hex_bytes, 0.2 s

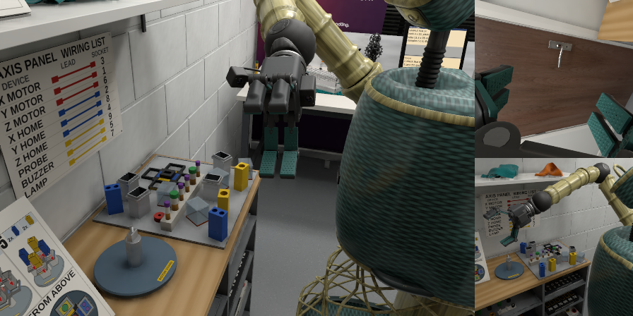R 51 212 423, -18 37 -91, 22 92 33, 112. Camera 653, 2 48 88, 100 -3 0

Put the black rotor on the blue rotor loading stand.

7747A56E88F76587A4002
